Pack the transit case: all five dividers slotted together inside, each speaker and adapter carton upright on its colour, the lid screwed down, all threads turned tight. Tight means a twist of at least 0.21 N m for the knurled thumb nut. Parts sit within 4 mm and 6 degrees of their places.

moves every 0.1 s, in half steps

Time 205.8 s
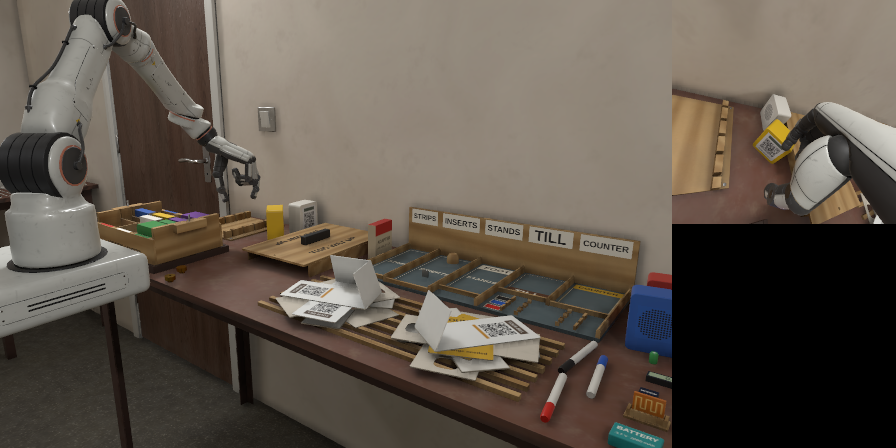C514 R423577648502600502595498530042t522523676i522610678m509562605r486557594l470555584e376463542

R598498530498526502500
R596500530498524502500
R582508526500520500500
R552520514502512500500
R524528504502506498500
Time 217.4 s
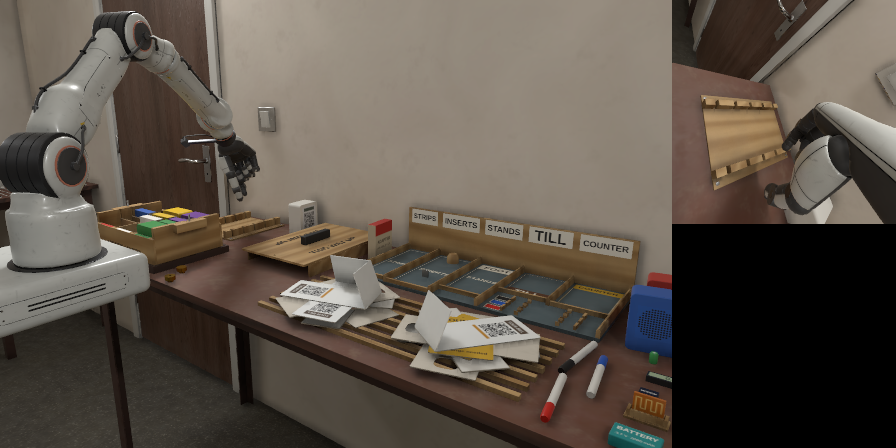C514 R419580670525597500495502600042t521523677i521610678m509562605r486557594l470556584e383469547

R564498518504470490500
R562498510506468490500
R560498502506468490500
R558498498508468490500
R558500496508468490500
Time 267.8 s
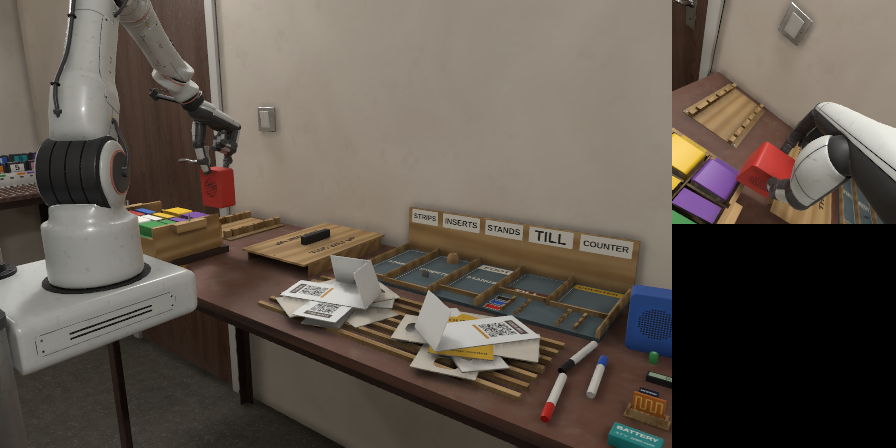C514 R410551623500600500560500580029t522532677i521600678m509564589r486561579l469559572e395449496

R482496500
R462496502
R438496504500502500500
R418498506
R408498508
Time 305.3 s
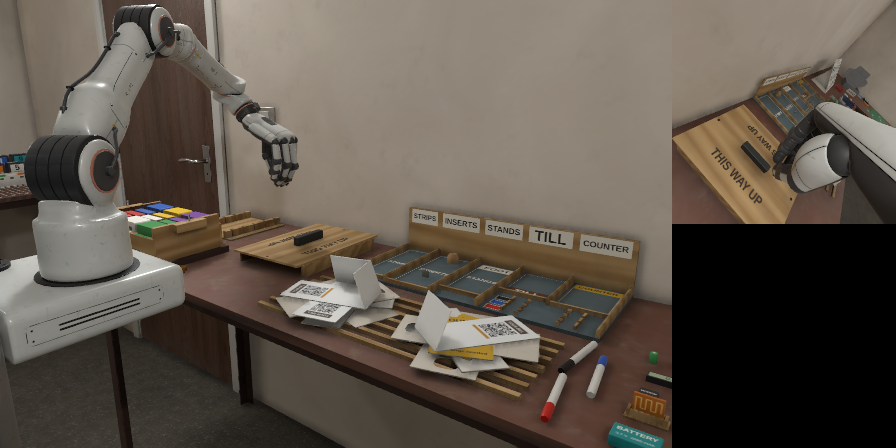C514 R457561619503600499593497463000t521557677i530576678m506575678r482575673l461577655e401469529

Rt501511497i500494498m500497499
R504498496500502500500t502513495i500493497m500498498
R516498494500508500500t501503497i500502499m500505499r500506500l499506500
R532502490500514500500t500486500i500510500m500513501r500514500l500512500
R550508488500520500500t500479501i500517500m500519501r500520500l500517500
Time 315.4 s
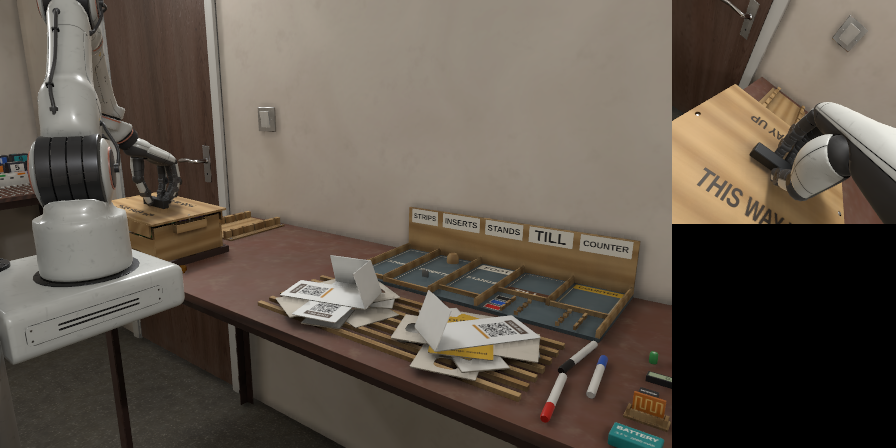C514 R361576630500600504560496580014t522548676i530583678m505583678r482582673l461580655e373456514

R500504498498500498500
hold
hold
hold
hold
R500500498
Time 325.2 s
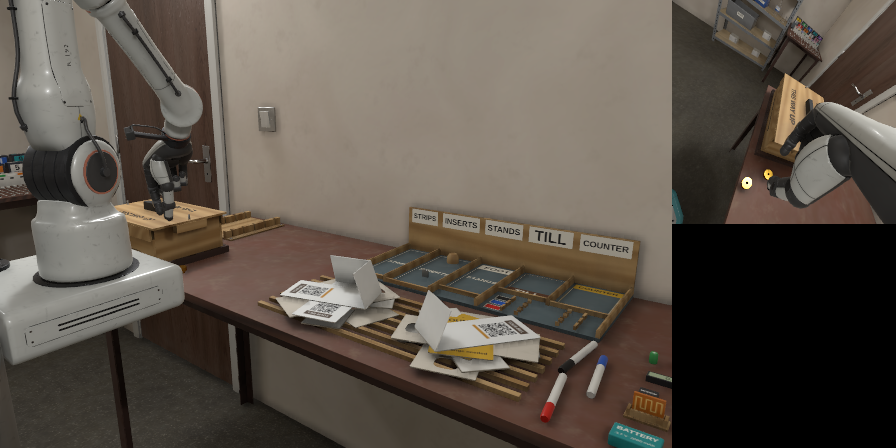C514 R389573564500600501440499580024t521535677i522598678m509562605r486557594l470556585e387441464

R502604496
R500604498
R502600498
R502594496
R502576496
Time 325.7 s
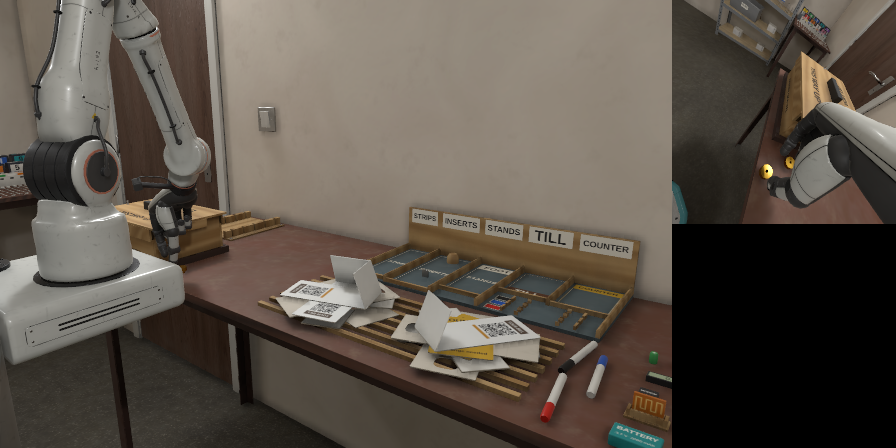C514 R389600564499600499440500580024t521535677i522598678m509562605r486557594l470556585e397445490

R500554498
R500530498502500498500
R500510498
hold
hold
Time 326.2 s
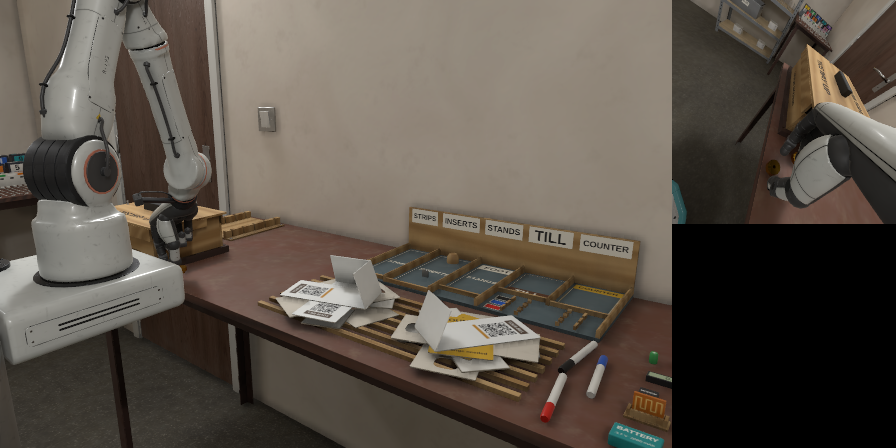C514 R389606564500600500440500580024t521535677i522598678m509562605r486557594l470556585e399448499

R500500498
R500510498
R500520498
R500522500
R500520500
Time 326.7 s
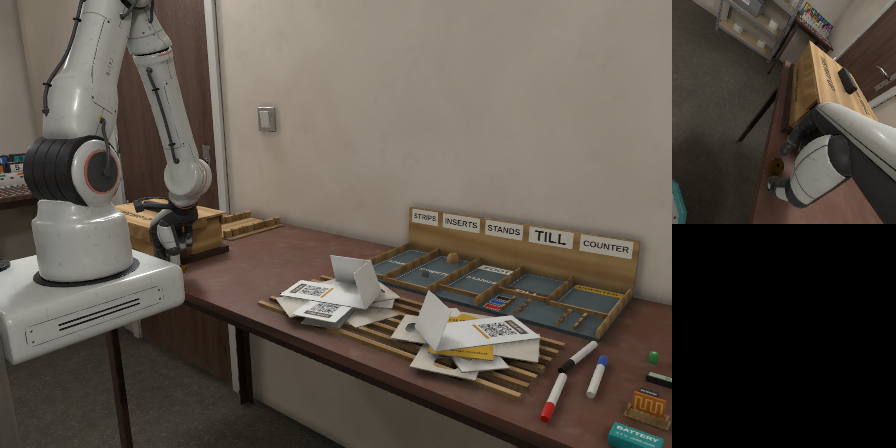C514 R389610564500600500440500580024t521535677i522598678m509562605r486557594l470556585e401450502

hold
R502502498
hold
hold
R498500498t500504500i500499501
R498502500500498500500t500507500i500497501
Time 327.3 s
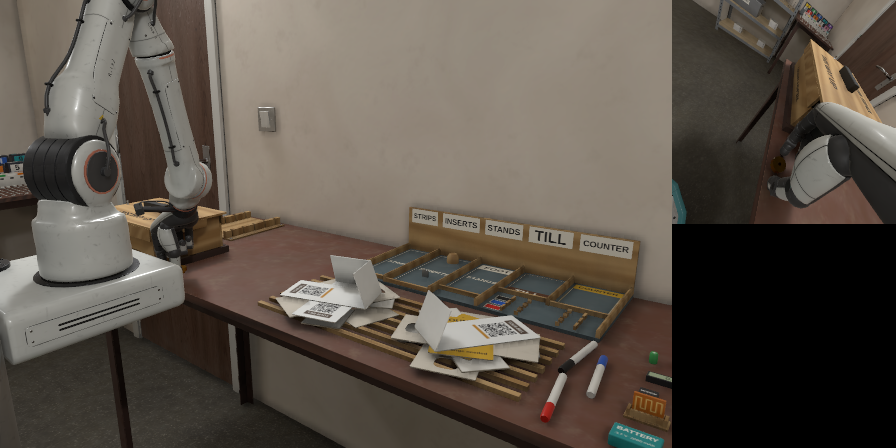C514 R389611564500600500440500580023t521535677i522598678m509562605r486557594l470556585e401451504

Ri500496500
Rt500505500i500494500
Rt500505500i500494500
Ri500494500
Rt500505500i500493500
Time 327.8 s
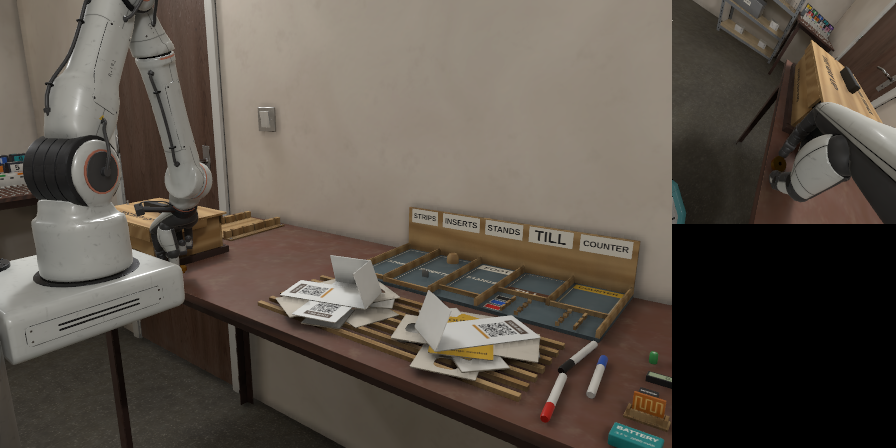C514 R389611564500600500439500579011t521545677i522592679m509562605r486557594l470556585e401451505

Rt500505500i501492500
Rt500501499i500496499
Rt500505498i501493497m500500499r500500499l500500499
Rt501509497i501490497m500500495r500500496l500500496
Rt501512497i501490497l501500496
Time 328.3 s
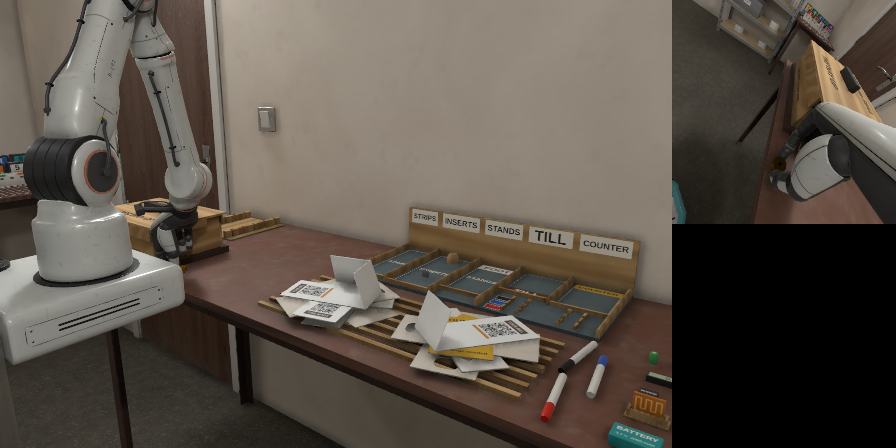C514 R389612564500600500439500579009t521545677i522588678m509562603r486557592l470556583e401451505

R500498498m500500495r500500496l501501496
Rm500500496r500500496l501501496
R502498498m500500496r500500496
Rm500500496r500501496l500501497
Rm500500496r499501496l500501497
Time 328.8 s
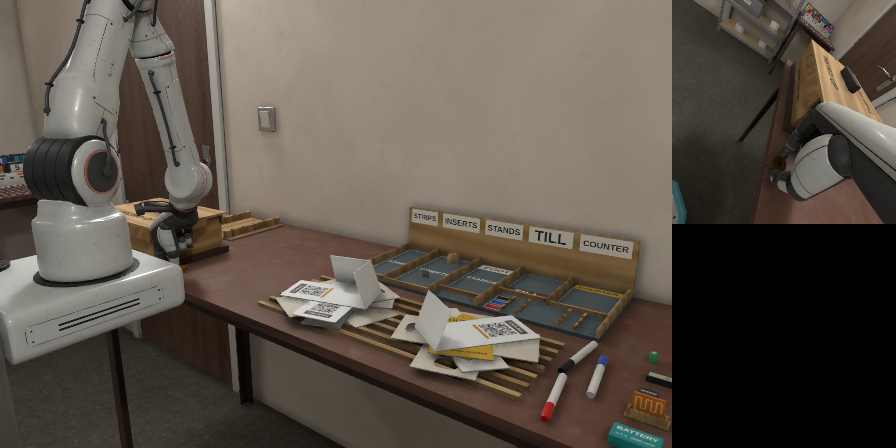C514 R389611564500600500439500579008t522546677i522588678m509562596r486557585l470557577e401451505

R500494498m500500496r499501496l500501497
R500478498m500500496r499501496l500501497
R500456498m500500496
R500430498m500501497r500502498l500501498
R500410498
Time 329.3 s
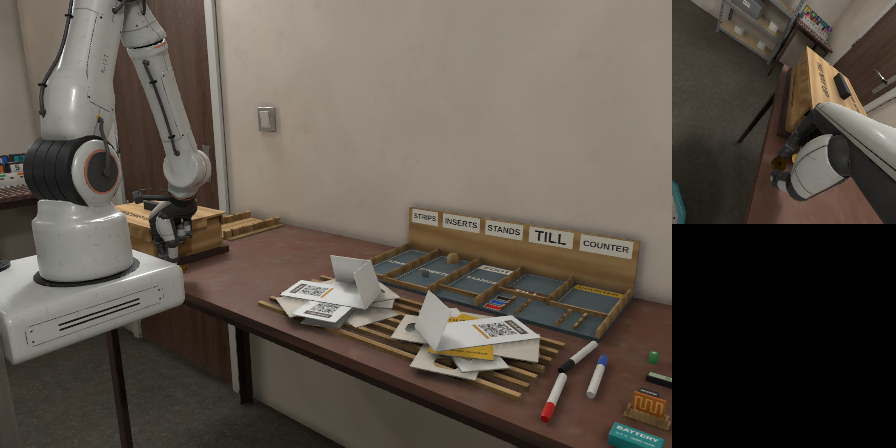C514 R389602564500600500439500579008t522546677i522588678m509563590r486559580l469559573e398446495

R500400498500500500500
R500394500m500501499r499502499
R492396510
R484408524498502502500
R468432550498506502500
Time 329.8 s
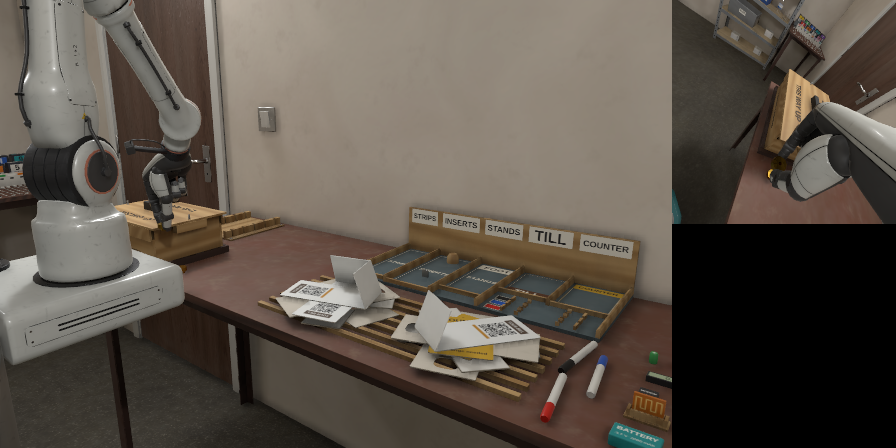C514 R387575566500600501440499580009t522546677i522588678m509564589r485561579l469559572e389441470

R454454574498508500500
R444480584498506500500
R442492588502508502500
R442498588502508502500
R442496586502508502500
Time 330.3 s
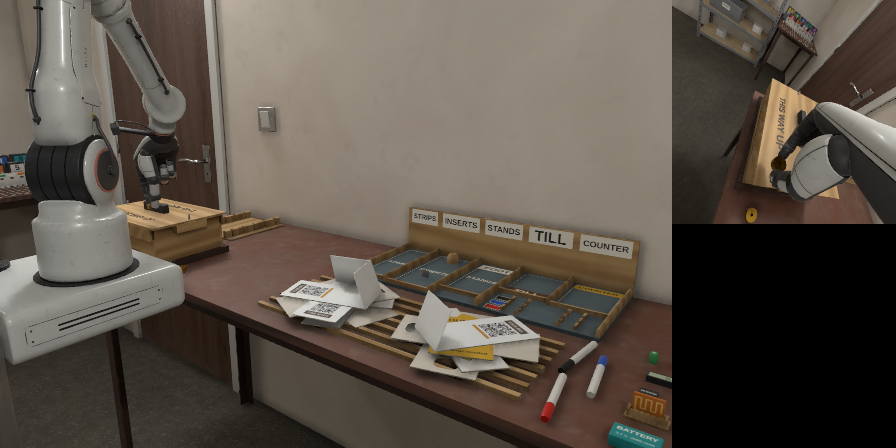C514 R373569589501600499446501584009t522546677i522588678m509564589r485561579l469559572e389443482

R442496588504508502500
R442496588504508500500
R442496586504508500500
R442496588504508502500
R440496588504510502500
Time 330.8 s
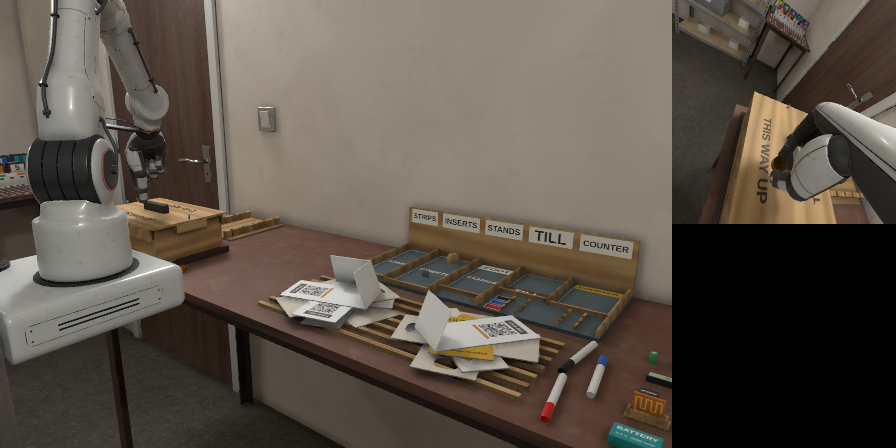C514 R357569613501600499452501588009t522546677i522588678m509564589r485561579l469559572e385448500

R442498586504510502500
R440496588504508502500
R442498588504508502500
R440498588504508500500
R442498586504508500500
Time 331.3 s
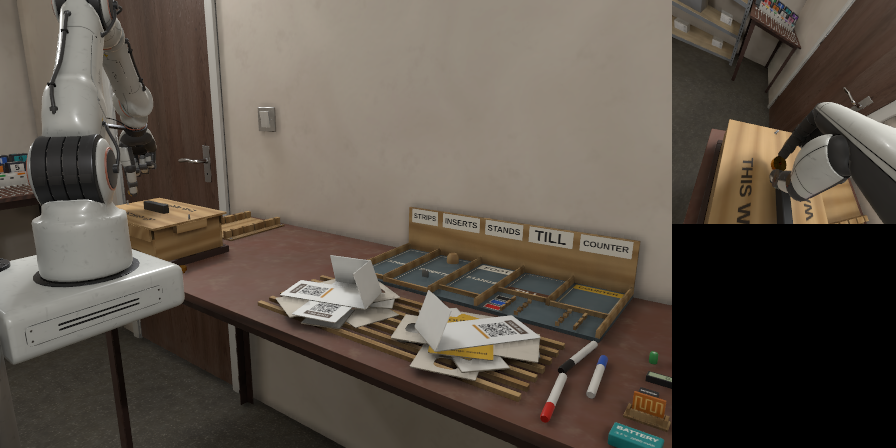C514 R341569637500600499460501592009t522546677i522588678m509564589r485561579l469559572e378459518

R446496582504508502500
R450498576504508502500
R462500558504506500500
R474500538
R488498518
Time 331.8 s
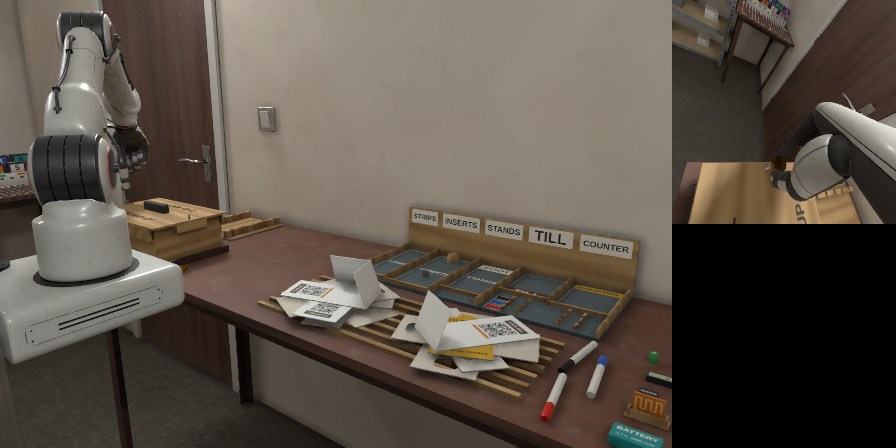C514 R329569656500600499465501594009t522546677i522588678m509564589r485561579l469559572e371472531

R496498504
R500498498502502502500
hold
R502498498
hold
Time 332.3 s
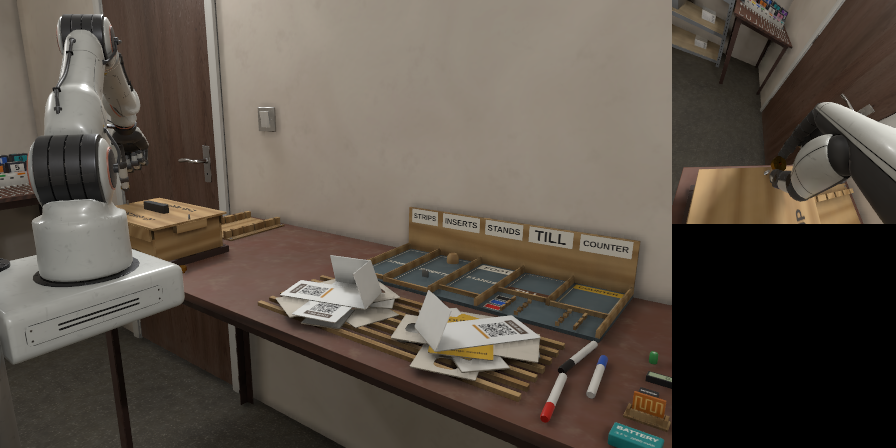C514 R328569657500600500466500594009t522546677i522588678m509564589r485561579l469559572e371472532

R502502496
R504506496
R504510496
R502508498
R502508498
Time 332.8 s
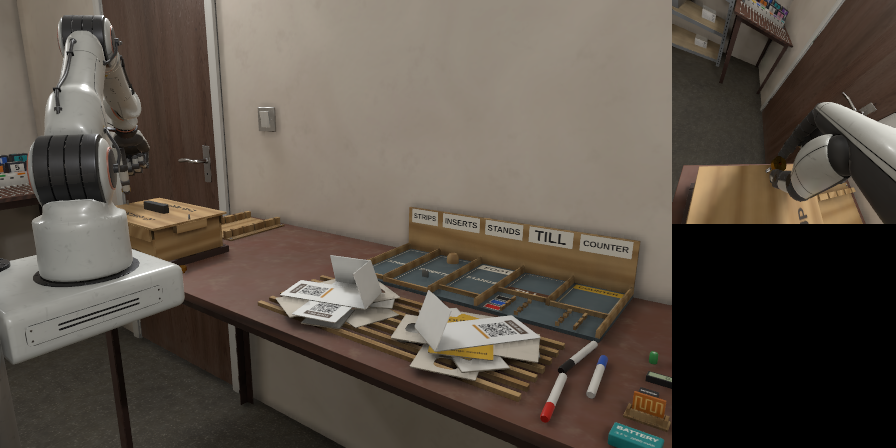C514 R329572657500600500466500594009t522546677i522588678m509564589r485561579l469559572e371473532

R502506498
R500508496
R500508498
R500508498
R500508498
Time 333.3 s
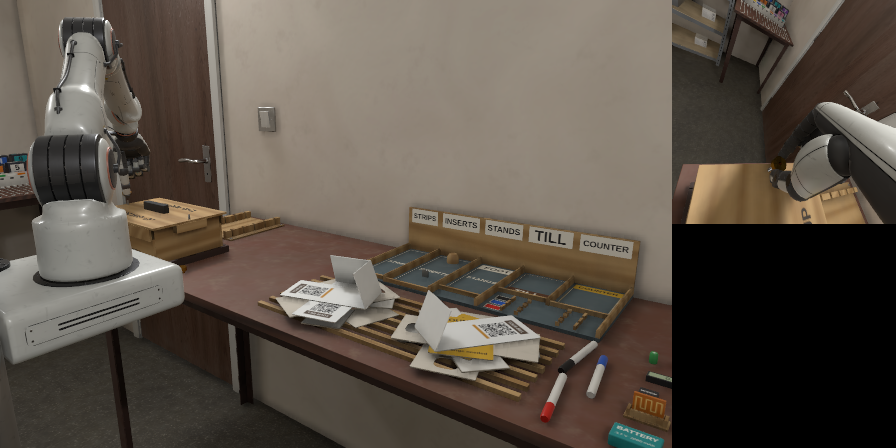C514 R329574657500600500466500594009t522546677i522588678m509564589r485561579l469559572e371474533

R500508496
R500508496
R502508498
R502508498
R500508498
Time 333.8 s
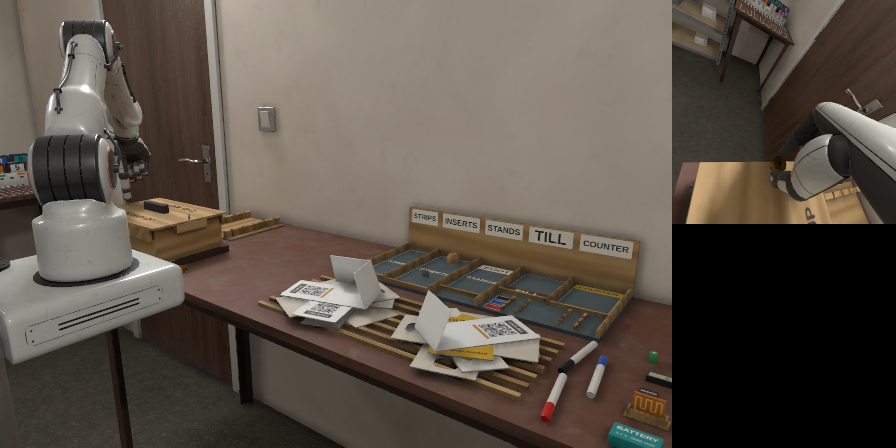C514 R329577657500600500466500594009t522546677i522588678m509564589r485561579l469559572e370475534

R500508496
R500506496
R500504498
R500502498
hold
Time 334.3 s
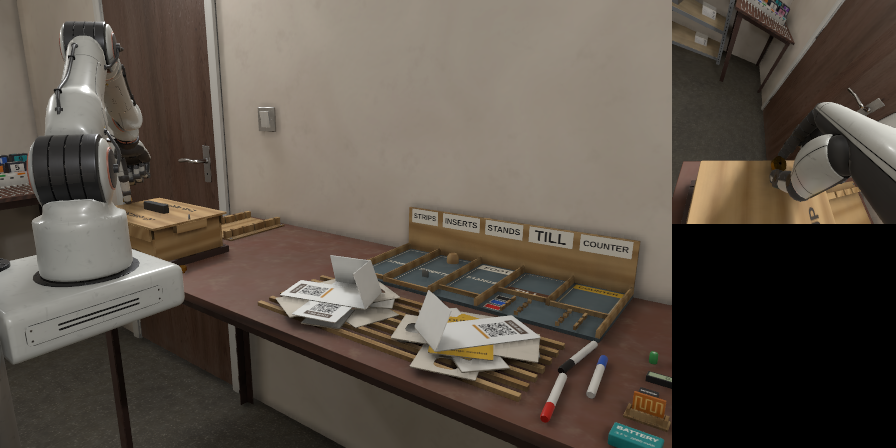C514 R329579657500600500466500594009t522546677i522588678m509564589r485561579l469559572e370475534

hold
Rt501510498
Rt501503499i501497499m500500502r500499502l500500501
Rt500495500i500505500m500499503r500499503l500499502
Rt497496500i502504500m500499504r500499503l501499503
Rt491498500i508502500m500500504r500500503l501499503
Rt485504500i514496500r500500503
Rt484508500i515493500m500500502l501500502
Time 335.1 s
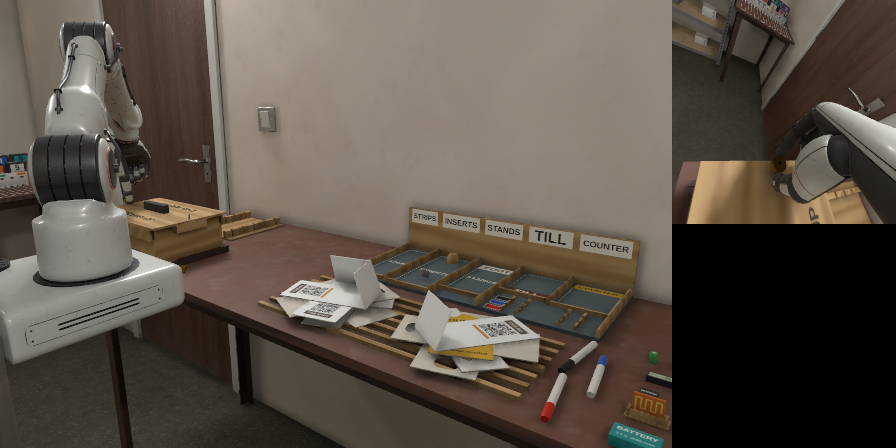C514 R329579657500600500466500594013t512543677i531591678m509564594r485560584l469558576e370475534

Rt490509500i509492500m500500502
Rt499509499i502492499r500499501l501500502
Rt506510499i496490498m500500502r500499501
Rt508510499i494490498r500500501
R502498496t508505500i495493498r500500501
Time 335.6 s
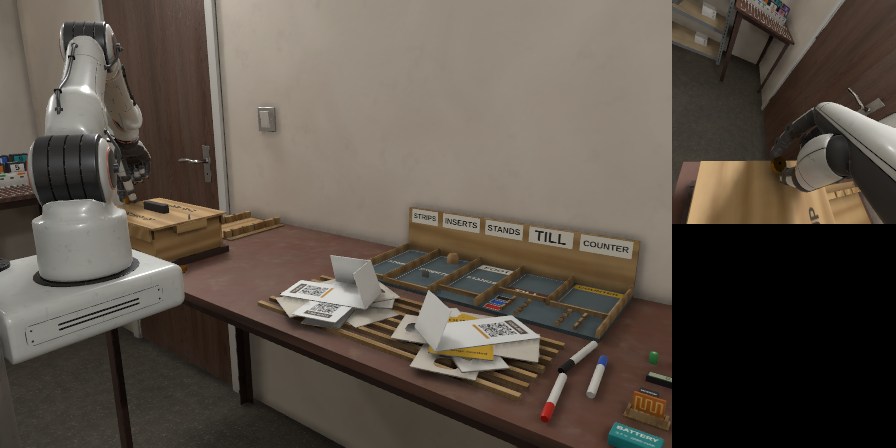C514 R328579657500600500466500594000t505554677i538581678m509564597r486559586l469558578e370475534

Rt509504500i496494498
Rt509504499i495494497m500500501r500500501
Rt511504499i494494497l500500501
Rt511505498i493494497
Rt512506498i493493497
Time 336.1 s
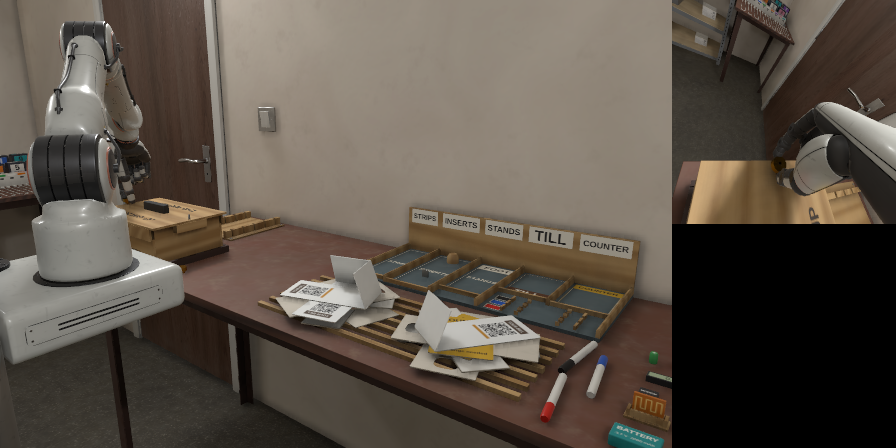C514 R329579657500600500466500594004t510549677i532586679m509564598r486559587l469558579e370475534

Rt512507497i493492497
Rt511509497i494490497
Rt510510497i497490497
Rt503499500i498501500
Rt502496500i500504500
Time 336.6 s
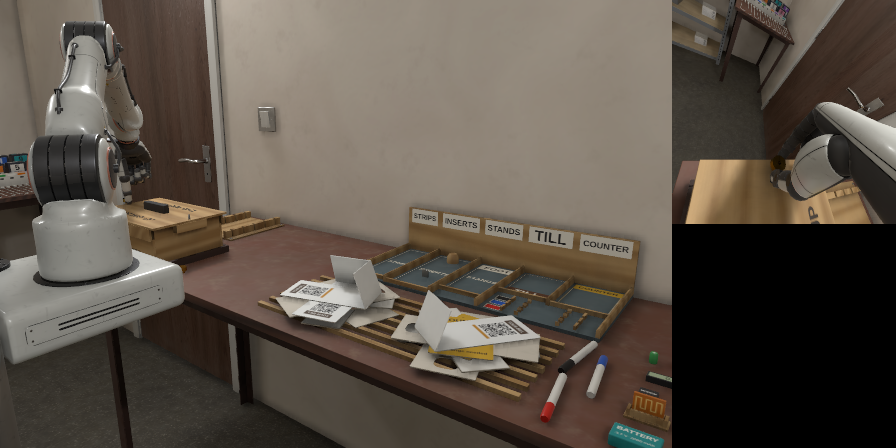C514 R329580657500600500466499594010t521546677i522589679m509564598r486559587l469558579e370475534

Rt500496500
Rt495498500i506502500
R500498498t487502500i512498500
Rt483507500i515493500
Rt486508500i512492500
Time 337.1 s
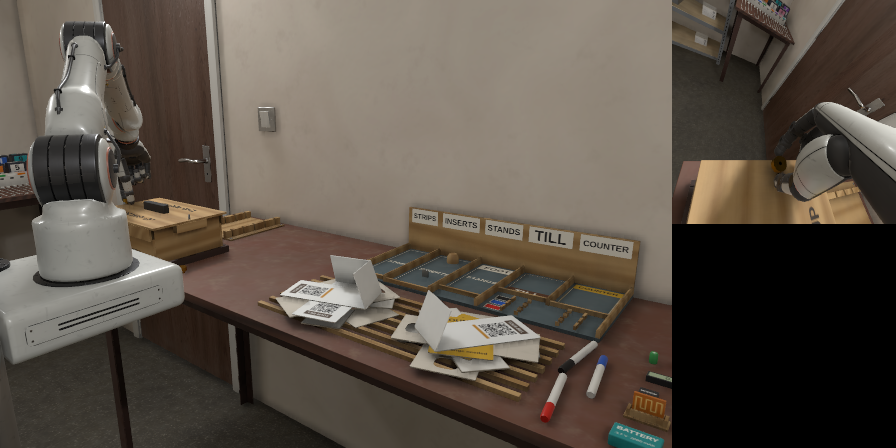C514 R329580656500600500466500594011t508545677i535589679m509564598r486559587l469558579e370475534

Rt496509499i505492499
Rt504510499i498491498
Rt508510499i494489497
Rt509506500i495491498
Ri495492498
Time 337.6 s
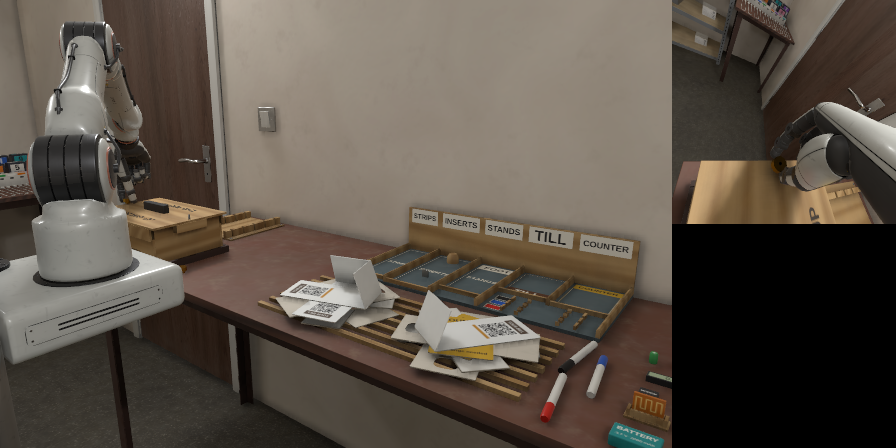C514 R328580657500600500466500594000t505554677i538583679m509564598r486559587l469558579e370475534

Rt510505499i495493497
Rt510505499i494493497
Rt511505498i493493497
Rt511506498i492492497
Rt511507497i492491496
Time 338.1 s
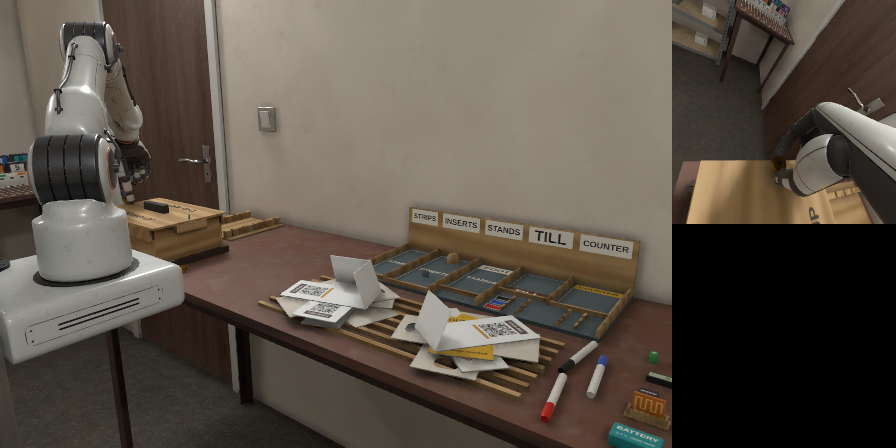C514 R329580657500600500466500594006t513548677i530587679m509564598r486559587l469558579e370475534

Rt510508497i494491496
Rt509509497i496490497
Rt504499500i498500500
Rt502497500i499503500
Rt501495500i500504500
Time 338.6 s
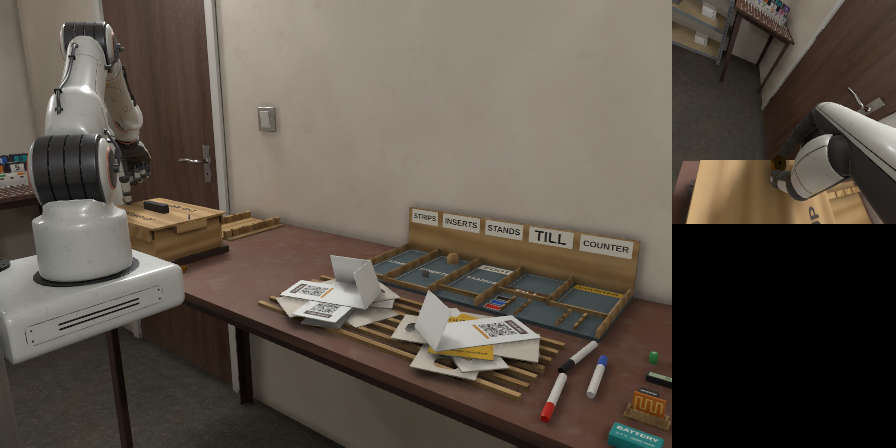C514 R329580657500600500466500594011t521544677i522590679m509564598r486559587l469558579e370475534

Rt497497500i503503500
Rt490500500i510500500
Rt484505500i515495500
Rt484509500i514492500
Rt491509499i507492499
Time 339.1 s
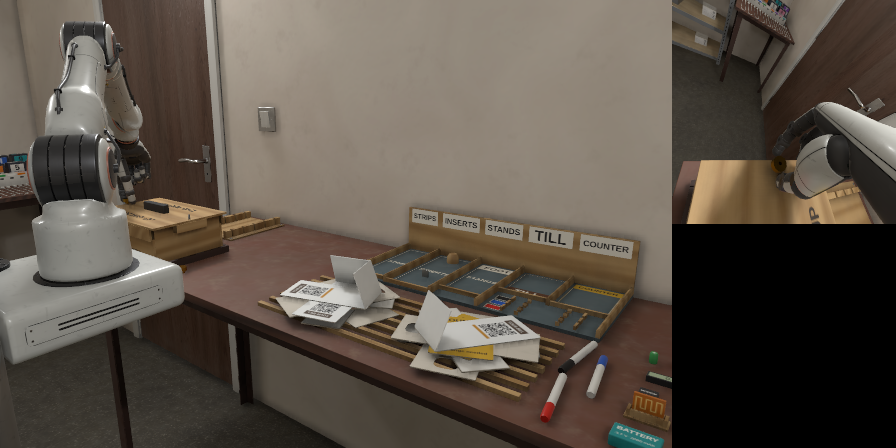C514 R329580657500600500466500594008t505546677i538587679m509564598r486559587l469558579e370475534

Rt501510499i500491499
Rt507510499i495490498
Rt508509499i494490497
Rt508505500i495493498
Rt509504500i496494498
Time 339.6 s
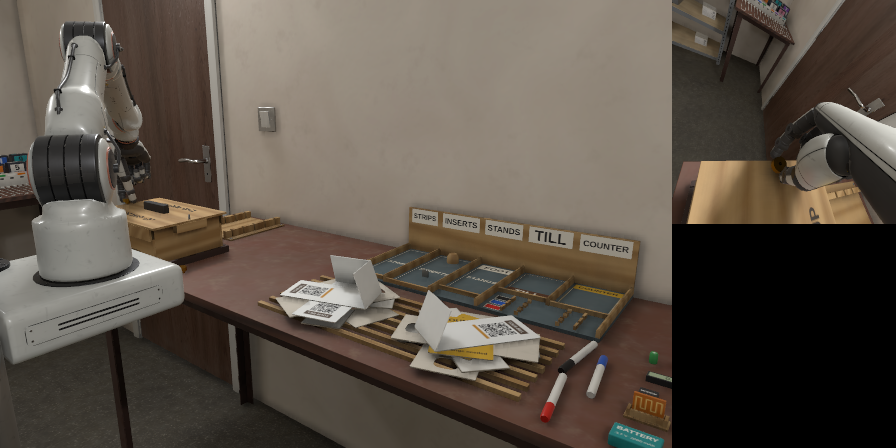C514 R328580657500600500466500594000t505554677i537582679m509564598r486559587l469558579e370475534

Rt510504499i495494497
Rt511504498i494494497
Rt512505498i493493497
Rt513506498i493493497
Rt512508498i493492497
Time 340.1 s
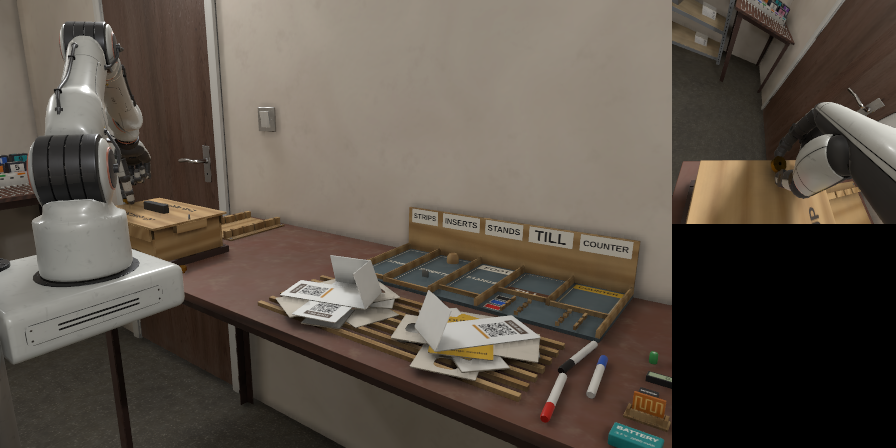C514 R329580657500600500466500594007t513547677i529587679m509564598r486559587l469558579e370475534

Rt511509497i495491497
Ri497490497
Rt503498500i498501500
Rt501495500i499504500
Rt499496500i501504500
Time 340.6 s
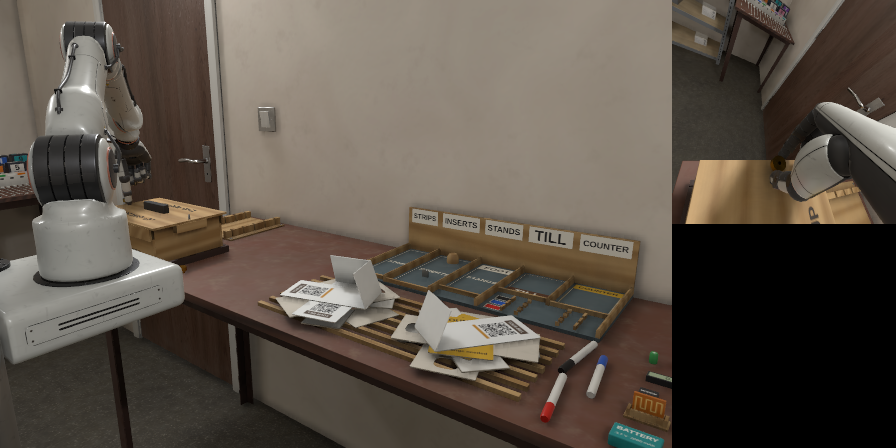C514 R329580657500600500466500594012t521543677i522590679m509564598r486559587l469558579e370475534

Rt493499500i507502500
Rt486503500i513497500
Rt484508500i515493500
Rt489509499i511492499
Rt497509499i503492499
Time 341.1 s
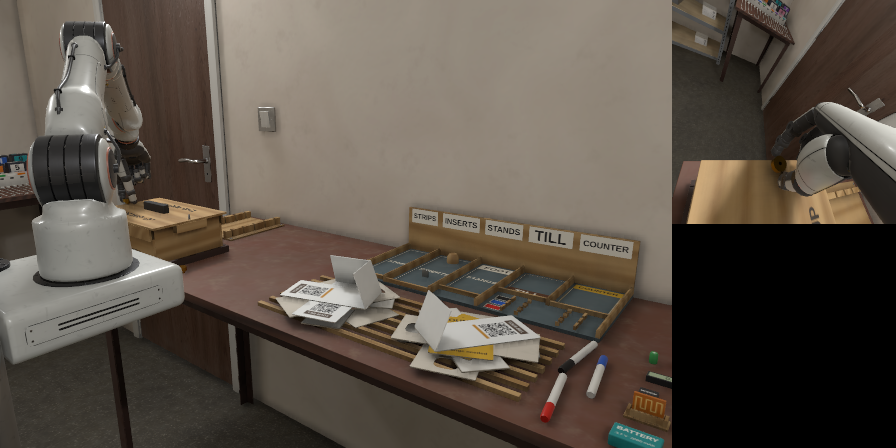C514 R329580657500600500466500594005t503548677i539586678m509564598r486559587l469558579e370475534

Rt505510499i497491498
Rt508510499i494489498
Rt509506500i495492498
Rt509505500
Rt510504499i495493497
